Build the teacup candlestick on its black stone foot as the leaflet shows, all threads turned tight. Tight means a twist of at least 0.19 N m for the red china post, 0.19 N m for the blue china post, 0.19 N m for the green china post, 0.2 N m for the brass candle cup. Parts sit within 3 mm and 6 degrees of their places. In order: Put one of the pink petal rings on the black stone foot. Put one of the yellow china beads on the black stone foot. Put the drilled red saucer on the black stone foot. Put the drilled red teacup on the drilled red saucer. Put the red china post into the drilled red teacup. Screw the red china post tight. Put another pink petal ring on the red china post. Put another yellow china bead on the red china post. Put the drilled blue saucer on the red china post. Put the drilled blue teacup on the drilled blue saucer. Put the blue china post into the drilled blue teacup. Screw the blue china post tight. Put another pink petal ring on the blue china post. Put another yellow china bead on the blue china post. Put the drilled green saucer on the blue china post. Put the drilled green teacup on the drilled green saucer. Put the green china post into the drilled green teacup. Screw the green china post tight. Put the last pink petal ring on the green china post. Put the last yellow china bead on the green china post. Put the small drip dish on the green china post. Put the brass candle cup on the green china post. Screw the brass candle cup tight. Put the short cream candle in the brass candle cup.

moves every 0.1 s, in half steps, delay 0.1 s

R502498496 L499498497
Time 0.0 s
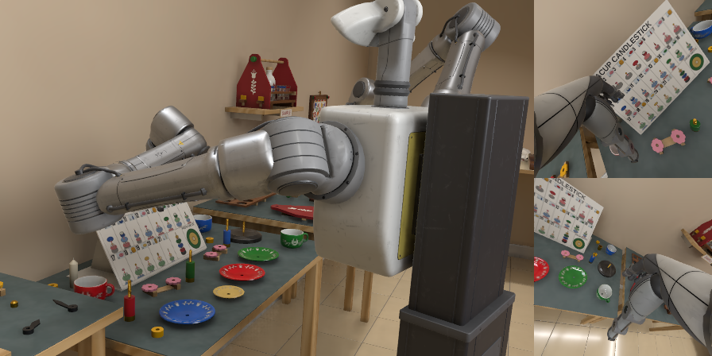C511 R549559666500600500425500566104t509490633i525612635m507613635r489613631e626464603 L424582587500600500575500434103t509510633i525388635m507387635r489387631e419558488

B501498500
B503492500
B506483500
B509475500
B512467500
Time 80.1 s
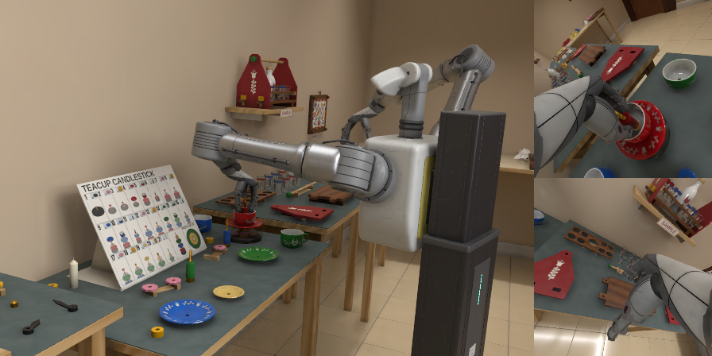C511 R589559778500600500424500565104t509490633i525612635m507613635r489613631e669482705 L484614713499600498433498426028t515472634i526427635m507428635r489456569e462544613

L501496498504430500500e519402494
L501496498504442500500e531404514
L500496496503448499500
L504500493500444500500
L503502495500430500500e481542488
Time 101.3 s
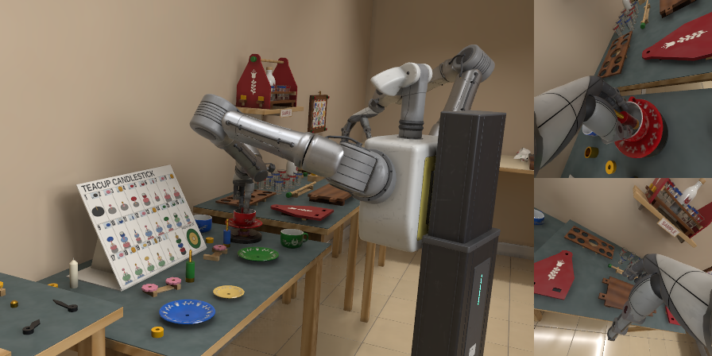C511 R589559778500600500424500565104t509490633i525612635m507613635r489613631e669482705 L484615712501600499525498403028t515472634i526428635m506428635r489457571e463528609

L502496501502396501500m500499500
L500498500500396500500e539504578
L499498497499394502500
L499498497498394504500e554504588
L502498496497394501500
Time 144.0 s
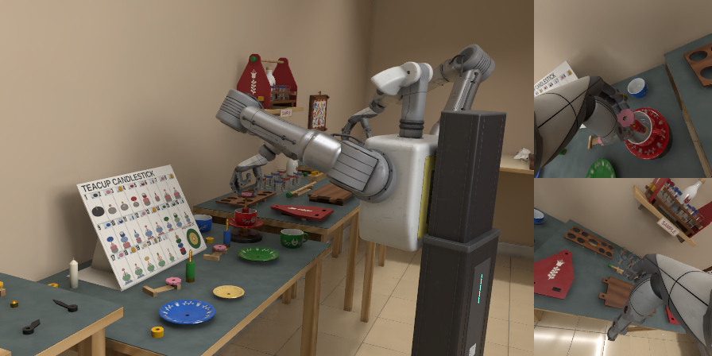C511 R589559778500600500424500565104t509490633i525612635m507613635r489613631e669482705 L485601714500600500600500495033t514475634i526426635m507425635r489454560e478525633

L500508496
L499508497
L499506497e504500505
hold
hold
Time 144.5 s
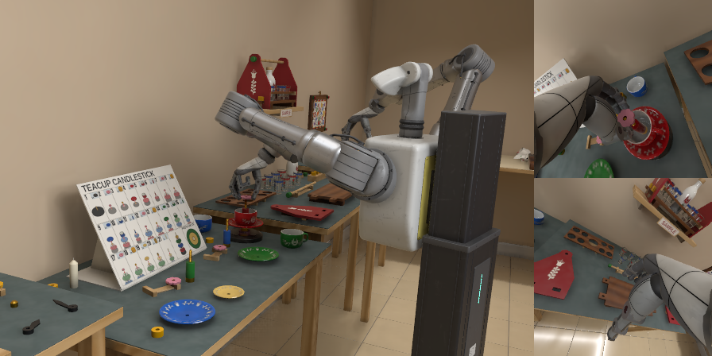C511 R589559778500600500424500565104t509490633i525612635m507613635r489613631e669482705 L484604714500600500600500495033t514475634i526426635m507425635r489454560e478526633

hold
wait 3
L500500496
hold
L500498496
hold
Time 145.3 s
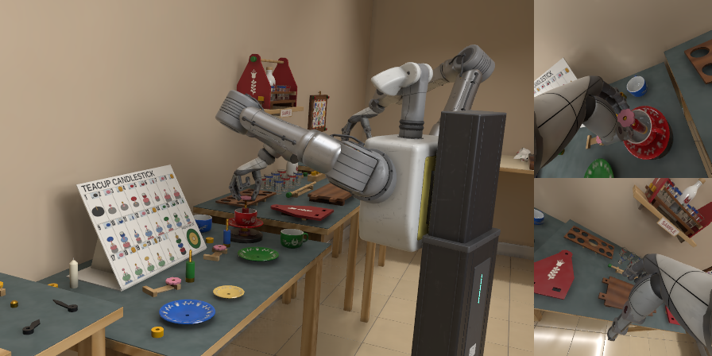C511 R589559778500600500424500565104t509490633i525612635m507613635r489613631e669482705 L484604714500600500600500495033t514475634i526426635m507425635r489454560e478526633

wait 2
L501508498
L501520498
L500528496
L500530496
L499528497500500500500
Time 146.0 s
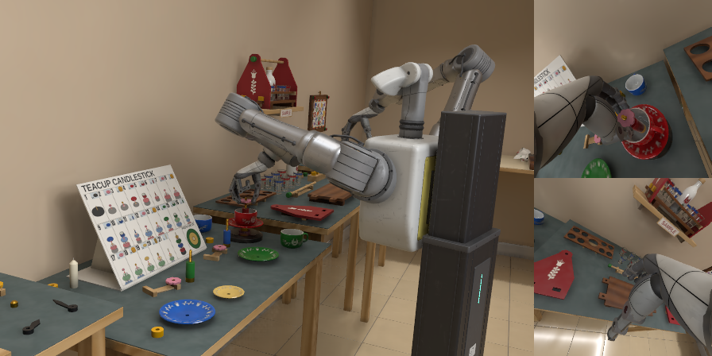C511 R589559778500600500424500565104t509490633i525612635m507613635r489613631e669482705 L484608714500600500600500495033t514475634i526426635m507425635r489454560e478528633

L501524498
L501514498
hold
hold
Lt502486497i498508498m500507498
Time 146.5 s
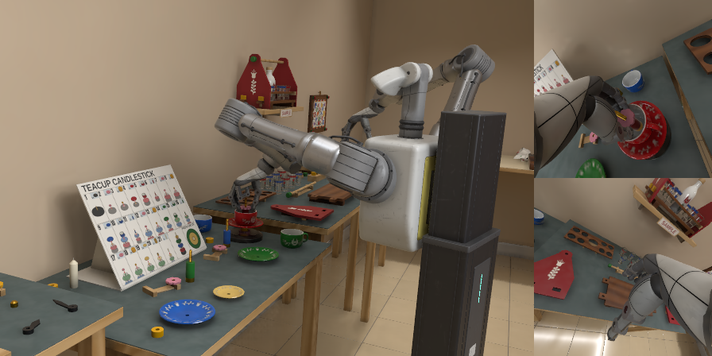C511 R589559778500600500424500565104t509490633i525612635m507613635r489613631e669482705 L484613714500600500600500495033t514475634i526426635m507425635r489454560e477531634

Lt501495499i499503499m500502499
Lt500501500i500499500m500499500
hold
Li500499500m500499500
L502496496t500501500i500499500m500499500
L502480496t500502500i500497500m500497500
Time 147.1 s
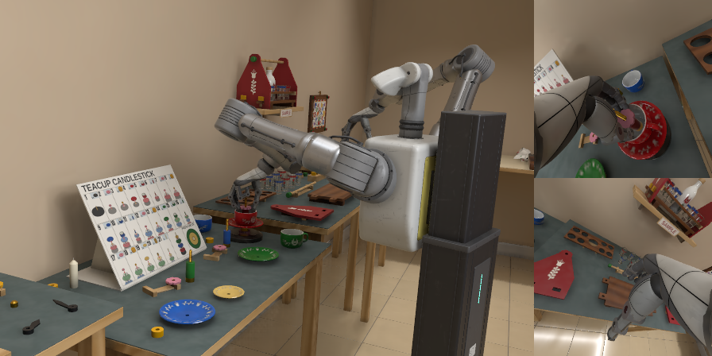C511 R589559778500600500424500565104t509490633i525612635m507613635r489613631e669482705 L484613714500600500600500495037t514477634i526424636m507423635r489454560e477531634

L499462497t499506500i500492500m500493500r500501503
L499444497t499506500i500492500m500493500r500501506
L500438496t499504500r500501506e506462492
L496448487500502500500t500501500r500501506
L487468473500504500500r500501505
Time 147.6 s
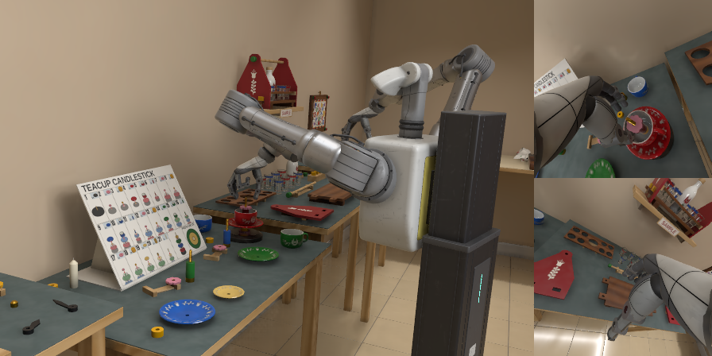C511 R589559778500600500424500565104t509490633i525612635m507613635r489613631e669482705 L484601713500600500600500495051t513483634i526416636m507416636r489455566e478525632

L470486449500506500500r500501504
L457496426500510500500
L450504409500512500500e452492410
L448508404500512500500e454496405
L446512403498510499500e457502399
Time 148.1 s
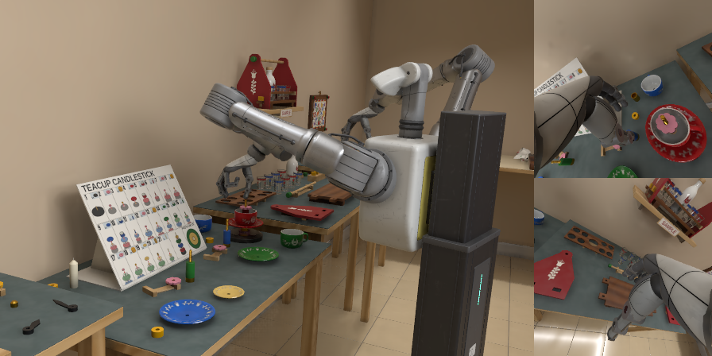C511 R589559778500600500424500565104t509490633i525612635m507613635r489613631e669482705 L474599697500600500599501487051t513483634i526416636m507416636r489456571e469521616

L446516403498510499500r500501501e463508398
L446518403500510500500e469510394
L446516403500512500500e475512391
L449516402500512500500e481510387
L449516402500510500500
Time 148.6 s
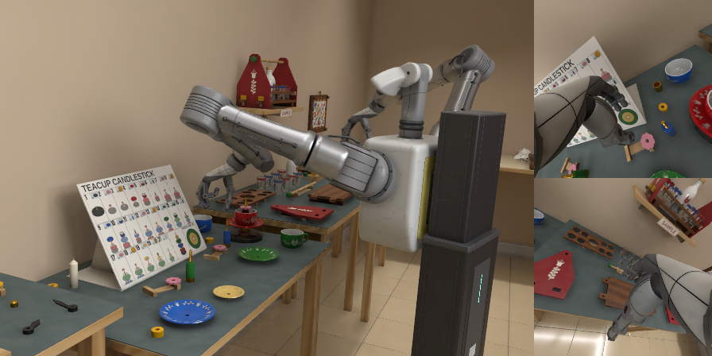C511 R589559778500600500424500565104t509490633i525612635m507613635r489613631e669482706 L460604672500600500597500477051t513483634i526416636m507416636r489457572e459522588

L449516402498510499500
L452516401498510499500
L454514400500510500500e514510386
L455514399500510500500e522508388
L456512397500508500500e529510391
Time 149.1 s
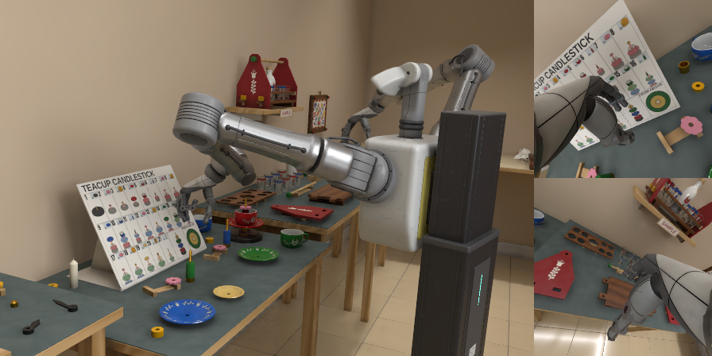C511 R589559778500600500424500565104t509490633i525612635m507613635r489613631e669482706 L447608646500600500595500467051t513483634i526416636m507416636r489457572e459526557

L458510398500508500500e536508395
L463508396500508500500e544506397
L469506394500508500500e551504400
L474504392500508500500
L480506391500508500500
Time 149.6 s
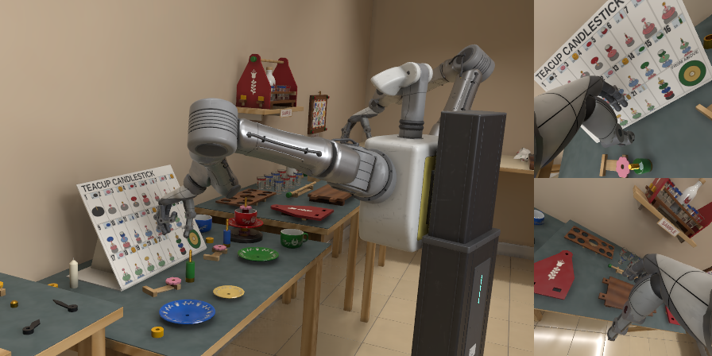C511 R589559778500600500424500565104t509490633i525612635m507613635r489613631e669482706 L437611618500600500592500460051t513483634i526416636m507416636r489457572e470527528

L489510391500508500500
L493512391500508500500
L499514392500508500500
L504516392501508498500
L506518391500510500500
